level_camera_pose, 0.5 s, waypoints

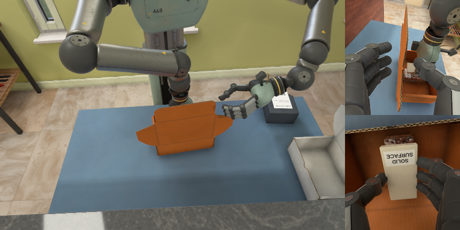R -3 763 594, 2 100 1, 99 -2 13, 45, tips 0 -33 145, 23 29 147, 0 29 146, -23 29 146. L 143 573 517, -94 31 -12, -14 -7 99, 34, tips 0 27 145, 23 -25 147, 0 -25 146, -23 -25 147. Base. Camera 858, -4 77 64, 100 6 0
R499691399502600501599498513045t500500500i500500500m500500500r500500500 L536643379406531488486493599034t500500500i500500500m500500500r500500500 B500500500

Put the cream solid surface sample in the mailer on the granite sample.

R499699399502600501599497513030t500520495i500489497m500488497r500489498
